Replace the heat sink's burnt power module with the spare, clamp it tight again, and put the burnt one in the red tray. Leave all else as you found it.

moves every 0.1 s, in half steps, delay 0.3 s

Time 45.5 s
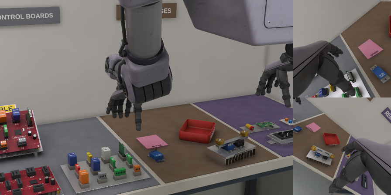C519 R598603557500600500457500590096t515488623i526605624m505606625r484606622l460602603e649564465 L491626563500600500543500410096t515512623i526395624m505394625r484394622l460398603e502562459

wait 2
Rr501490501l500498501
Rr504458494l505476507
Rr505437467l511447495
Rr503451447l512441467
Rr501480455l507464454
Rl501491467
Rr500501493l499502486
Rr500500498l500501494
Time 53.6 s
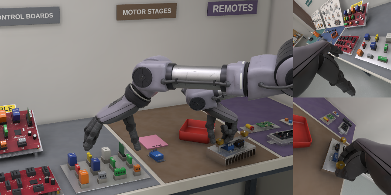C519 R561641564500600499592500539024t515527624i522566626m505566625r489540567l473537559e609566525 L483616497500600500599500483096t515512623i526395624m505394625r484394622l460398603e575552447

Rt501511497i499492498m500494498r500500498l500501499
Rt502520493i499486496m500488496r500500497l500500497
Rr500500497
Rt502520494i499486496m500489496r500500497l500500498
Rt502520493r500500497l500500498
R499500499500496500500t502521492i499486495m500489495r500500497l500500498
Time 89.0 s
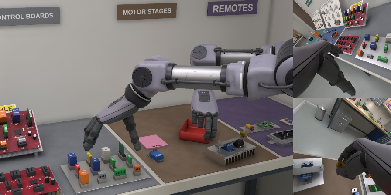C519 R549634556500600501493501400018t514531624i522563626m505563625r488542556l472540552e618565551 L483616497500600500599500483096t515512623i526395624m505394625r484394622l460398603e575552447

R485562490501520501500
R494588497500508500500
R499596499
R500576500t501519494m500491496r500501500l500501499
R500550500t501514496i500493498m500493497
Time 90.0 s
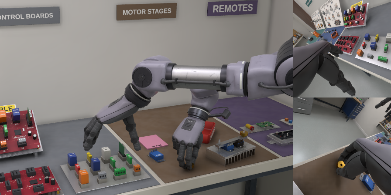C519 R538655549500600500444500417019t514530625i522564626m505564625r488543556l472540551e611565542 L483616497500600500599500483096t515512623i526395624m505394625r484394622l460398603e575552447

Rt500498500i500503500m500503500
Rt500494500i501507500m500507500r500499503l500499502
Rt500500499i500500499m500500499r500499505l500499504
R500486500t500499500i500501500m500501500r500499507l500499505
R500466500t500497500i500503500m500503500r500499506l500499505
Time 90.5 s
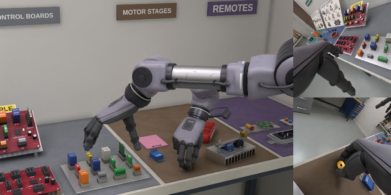C519 R538655549499600500444500417024t514528625i522566626m505566626r488542556l472539552e612565542 L483616497500600500599500483096t515512623i526395624m505394625r484394622l460398603e575552447

R501434501m500504500r500500505
R500404500
R503402503499506499500l500500501
R507422504499514499500
R520454512499540499500
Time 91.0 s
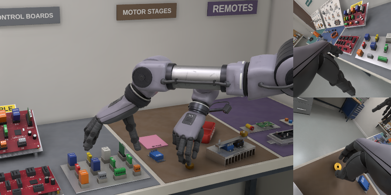C519 R538648549499600500444500417034t514523625i523572625m505572625r489540564l473538558e616567542 L483616497500600500599500483096t515512623i526395624m505394625r484394622l460398603e575552447

R531480520499570499500
R544498527499594499500
R548502532500610500500
R552502533501618501500
R553500535501620501500
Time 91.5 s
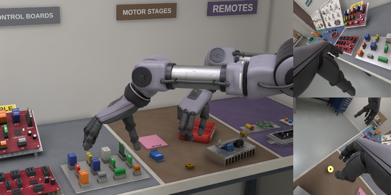C519 R541631551500600500424500435035t514522625i523572625m505572625r489540566l473538559e633568544 L483616497500600500599500483096t515512623i526395624m505394625r484394622l460398603e574552447

R553500535501622501500
R551500535503620500500
R551502535503620500500
R552502536503622500500
R550502537503622500500
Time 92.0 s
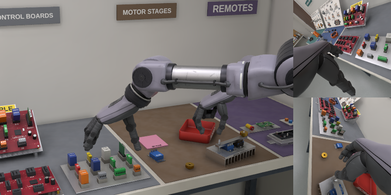C519 R554631560501600499405501531035t514522625i523572625m505572625r489540566l473538559e653569529 L483616497500600500599500483096t515512623i526395624m505394625r484394622l460398603e574552447

R550502537501624499500
R552502539501624499500
R552500539503620497500
R553500537500620497500
R552500536500618497500
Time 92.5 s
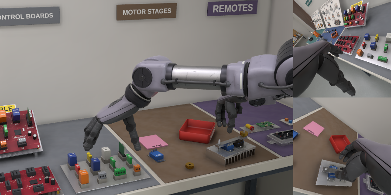C519 R567631569499600499481501598035t514522625i523572625m505572625r489540566l473538559e650570520 L483616497500600500599500483096t515512623i526395624m505394625r484394622l460398603e575552447

R546502533500604497500
R538502527499584496500
R525514517499556496500
R513526510500530497500
R506526503499512499500
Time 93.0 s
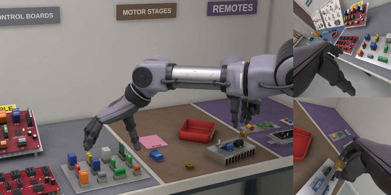C519 R580631579498600500574501568035t514522625i523572625m505572625r489540566l473538559e637570531 L483616497500600500599500483096t515512623i526395624m505394625r484394622l460398603e575552447

R503512500499504499500
R500502500
hold
hold
hold
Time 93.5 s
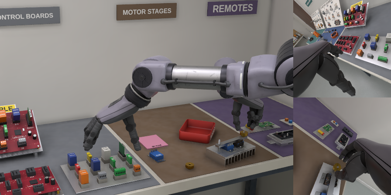C519 R584635581500600500589500545035t514522625i523572625m505572625r489540566l473538559e634570536 L483616497500600500599500483096t515512623i526395624m505394625r484394622l460398603e575552447

R500510500
R500522500t501503500i500498500m500498500
R500528500t501506500i499495500m500495500
R500524500i500495500
R500514500t500505500i499495500m500495500
R500506500t500504500i499494500m500495500
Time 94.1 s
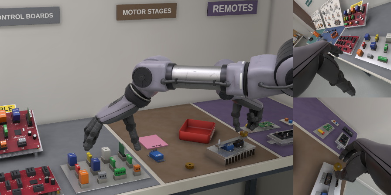C519 R584638581500600500589500545034t515523625i523572625m505572625r489540566l473538559e633570536 L483616497500600500599500483096t515512623i526395624m505394625r484394622l460398603e575552447

Rt500504500i499494500m500495500
Rt500499500i499494500m500499500
Rt501511497i500495498m500496498r500500499l500500499
Rt502522492i499491496m500491496r500500497l500500498
Rt502527490i499489495m500489495l500500497
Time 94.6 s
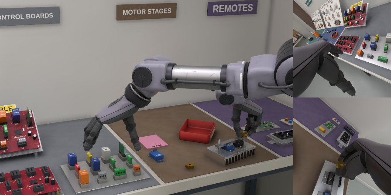C519 R584641581500600500589500545021t515529625i522564626m505565626r489540566l473538559e632570536 L483616497500600500599500483096t515512623i526395624m505394625r484394622l460398603e575552447

Rt502525491i499488496r500500497
Ri499487496m500488495r500500497l500500498
Rt503525490l500500498
R500500500500498500500t503526490i499486495m500488495r500500497l500500498
R500500500500480500500l500501498
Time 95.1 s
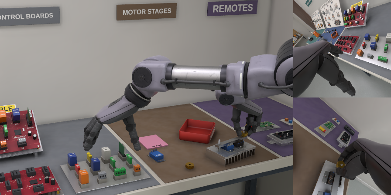C519 R584641581500600500589500545017t515531624i522563625m505564625r489540563l473538556e632570536 L483616497500600500599500483096t515512623i526395624m505394625r484394622l460398603e575552447

R500500500501456501500t503527489m500487495r500501497l500501498
R501500499501424501500t503528489i499486495l500501498
R501500499500398500500i499485495r500501498l500501498
R501500499500382500500
R501500499501376501500
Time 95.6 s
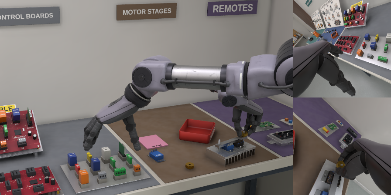C519 R584641581500600500582500557017t515531624i522563625m505563625r488541558l473538553e634570534 L483616497500600500599500483096t515512623i526395624m505394625r484394622l460398603e575552447

R501500499500376503500m500487494r500501499l500501499
R501500499499378501500
R501500499499376501500
R501500499500382503500
R503498500500388503500
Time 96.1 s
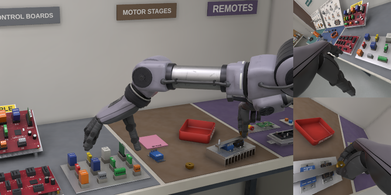C519 R584641580500600500498500600017t515531624i522563625m505563625r488542556l472540551e658568530 L483616497500600500599500483096t515512623i526395624m505394625r484394622l460398603e574552447

R503498500499398501500
R503500500499404501500
R501500501499408501500
R501500501499410501500
R501500501499408499500
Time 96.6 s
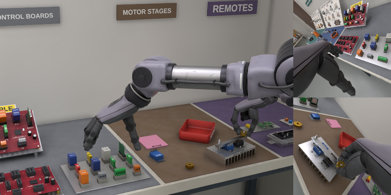C519 R584641580501600500414501550017t515531624i522563625m505563625r488543556l472540551e675558545 L483616497500600500599500483096t515512623i526395624m505394625r484394622l460398603e575552447

R501500501499406499500
R501500501499402499500
R501498501496392499500
R501498501496382499500
R500498503496380499500
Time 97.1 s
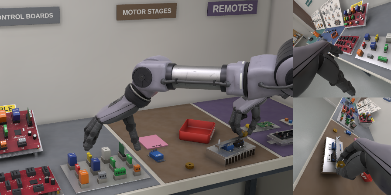C519 R585641580501600501404501473017t515531624i522563625m505563625r488543556l472540551e672550566 L483616497500600500599500483096t515512623i526395624m505394625r484394622l460398603e575552447

R500498503499378499500
R499498501499378499500
R499500501500376497500
R499498501500378497500
R499498501500388497500
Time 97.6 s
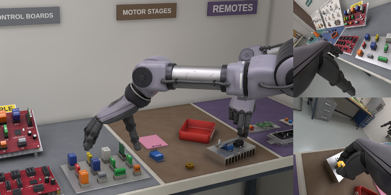C519 R585641581499600501472501404017t515531624i522563625m505563625r488543556l472540551e651553573 L483616497500600500599500483096t515512623i526395624m505394625r484394622l460398603e575552447

R497498500499412496500
R499498499501442496500t503519494i499490497m500491497
R499496499501470496500t501505499i500498499m500498499
R500494500t500499500i500501500m500501500
R500496500500498500500
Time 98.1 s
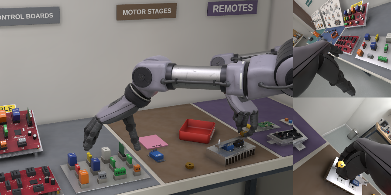C519 R585641581499600500564501423017t515531624i522563625m505563625r488543556l472540551e629562561 L483616497500600499599500483096t515512623i526395624m505394625r484394622l460398603e575552447

Rt499500500m500501500
Rt499500500i500501500
Rt499497500i500504500m500504500
Rt500493499i501507500m500507500r500499504l500499503
Rt500493499r500499505l501498505
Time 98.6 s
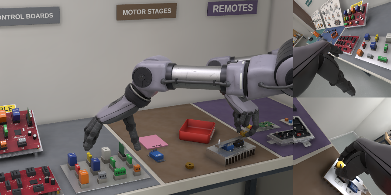C519 R585640581500600500574500433022t515528625i522565625m505565625r488543556l472540551e628563558 L483616497500600500599500483096t515512623i526395624m505394625r484394622l460398603e575552447

Rt500496500m500503500r500499506l501498506
Rr500499505l500499505
Rr500499505
R500498500500512500500l500500502
R500496500500530500500
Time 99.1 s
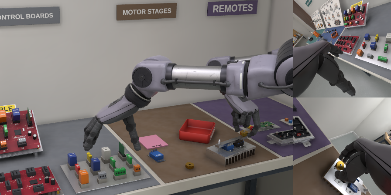C519 R585640581500600500574500433036t515521624i523572625m505572625r488541561l473538555e628563558 L483616497500600500599500483096t515512623i526395624m505394625r484394622l460398603e575552447

R501496501500560500500
R501496501500590500500
R501498501499610501500
R503498500499618501500
R501498499497618500500
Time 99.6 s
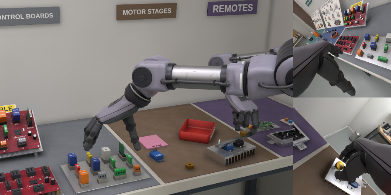C519 R584640581500600501558501419036t515521624i523572626m505572625r489540565l473538559e631562562 L483616497500600500599500483096t515512623i526395624m505394625r484394622l460398603e575552447

R500498497497618503500
R500500497499620504500
R503502497500618503500
R501502499499614501500
R499500499500606503500
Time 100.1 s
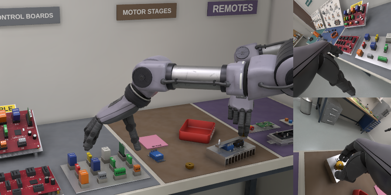C519 R584639581501600501462501407036t515521624i523572626m505572625r489540566l473538559e654552575 L483616497500600500599500483096t515512623i526395624m505394625r484394622l460398603e575552447

R497498497500598503500
R499498496503590503500
R499500499503590503500
R497500497503590503500
R497500497501592501500
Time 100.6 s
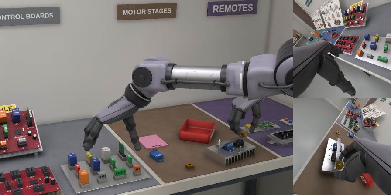C519 R585639581501600499402501478036t515521624i523572626m505572625r489540566l473538559e673549567 L483616497500600500599500483096t515512623i526395624m505394625r484394622l460398603e574552447

R497500497503596500500
R499500499503604500500
R497500500503610500500
R496500501503618500500
R496500501503622500500
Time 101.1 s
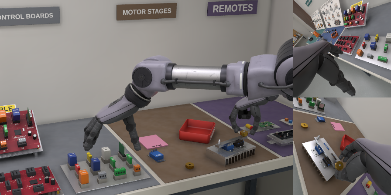C519 R585639581500600499417501555036t515521624i523572626m505572625r489540566l473538559e676558545 L483616497500600500599500483096t515512623i526395624m505394625r484394622l460398603e575552447

R497500500501620499500
R500498500501620499500
R499498501500618497500
R499498501500620497500
R499498501500618497500
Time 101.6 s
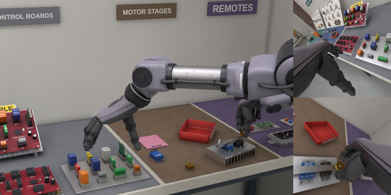C519 R584640581499600499503501600036t515521624i523572626m505572625r489540566l473538559e658567530 L483616497500600500599500483096t515512623i526395624m505394625r484394622l460398603e575552447

R500498500500616497500t500502500i500498500m500499500
R500498500499592496500t500505500i499495500m500495500
R500498500499564496500t500505500i499495500
R500504500500536497500t500505500i499494500m500495500
R500510500t500505500i499494500m500495500
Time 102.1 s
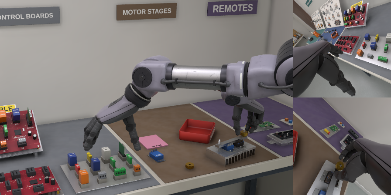C519 R584639581498600501587501549035t515522624i523571625m505572625r489540566l473538559e634570535 L483616497500600500599500483096t515512623i526395624m505394625r484394622l460398603e575552447

Rt500504500i499494500m500495500
Rt500504500i500499500m500499500
Rt501506499i500496499m500498499
Rt502513496i499493497m500494497r500500497l500500498
Rt502518494i499489496m500491496
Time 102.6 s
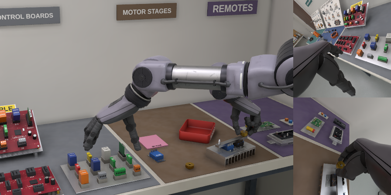C519 R584640581500600501598500520021t515528625i522563626m505564626r489540566l473538559e628569540 L483616497500600500599500483096t515512623i526395624m505394625r484394622l460398603e575552447

R500502500499484499500r500500497l500500498
R500500500497462500500t502518494i499489497m500491497r500500497l500500498
R499500499499430501500l500500498
R499500499500402500500r500500497l500500498
R500500497500388500500
R500500497500380500500r500501497l500501498
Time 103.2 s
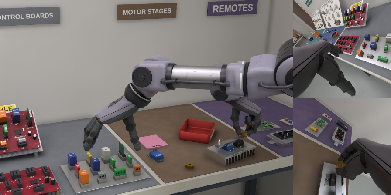C519 R584641581500600500595500532018t515530624i522563625m505564625r489541562l473538556e629569538 L483616497500600500599500483096t515512623i526395624m505394625r484394622l460398603e575552447

R500500497501382501500
R500500497501380501500
R500500497499382501500r500501499l500501498
R500500497499378501500
R501500496500380503500
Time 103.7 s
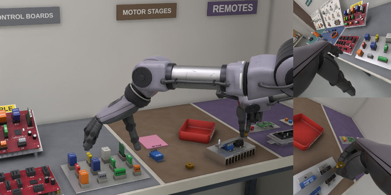C519 R584641581501600500529500596018t515530624i522562626m505563625r488541557l473539553e650569529 L483616497500600500599500483096t515512623i526395624m505394625r484394622l460398603e574552447

R501500496500382503500
R503500497499388501500
R501500499499398501500
R501500499499408501500
R501500499497410500500
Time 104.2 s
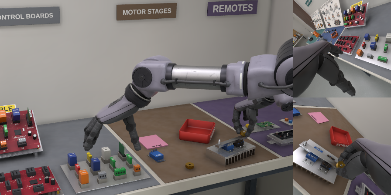C519 R584640580501600501432500574018t515530624i522562626m505563625r488542556l472540551e672561538 L483616497500600500599500483096t515512623i526395624m505394625r484394622l460398603e575552447

R501500499497412500500t501518495r500501499l500501499
R503502500499410499500
R503502500499406499500
R503500500499400499500
R503500500497392500500
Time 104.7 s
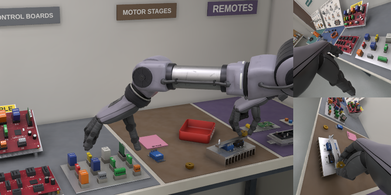C519 R584640580500600501400500498018t515530624i522562626m505563625r488543556l472540551e675552559 L483616497500600500599500483096t515512623i526395624m505394625r484394622l460398603e575552447

R501500501497384500500
R501500501499380499500
R500500503499378499500
R500500503500380497500
R499500501500382497500
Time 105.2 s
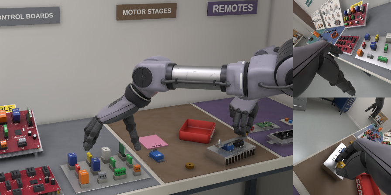C519 R585640580499600501438500422018t514530624i522562626m505563625r488543555l472541551e661549575 L483616497500600500599500483096t515512623i526395624m505394625r484394622l460398603e575552447

R499500501501380496500
R499500501501390496500
R497500500501412496500
R499498499501444496500t501512496i500494498m500495498
R499498499501472496500t500503500i500498500m500499500
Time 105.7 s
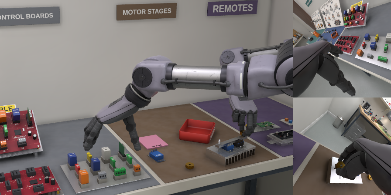C519 R585640581497600500537501407018t515530625i522562626m505563625r488543555l472541551e637559567 L483616497500600500599500483096t515512623i526395624m505394625r484394622l460398603e575552447

R500496500t499500500i500501500m500501500
R500496500501498499500t499500500
Rt500500499m500501500
Rt500499500i500501500m500501500
Rt500497500i500504500m500504500
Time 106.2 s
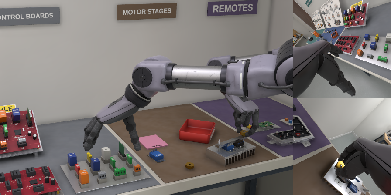C519 R585640581499600499574500433020t515528625i522563626m505564625r488543555l472541551e628563558 L483616497500600500599500483096t515512623i526395624m505394625r484394622l460398603e575552447

Rt500493500i501508500m500507500r500498504l500498503
Rr500497506l501497505
Rt500497500r500497507l501498506
Rr500499506l500499505
Rr500500504l500500504
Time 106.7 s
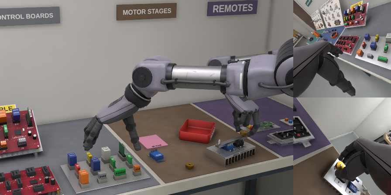C519 R585640581499600499574500433032t515523625i522570626m505570625r488542558l472539552e628563558 L483616497500600500599500483096t515512623i526395624m505394625r484394622l460398603e575552447

R500500500500512500500
R500498500500530500500r500500501
R501496501501560499500r500500501
R501496501501590499500
R501498501500612500500
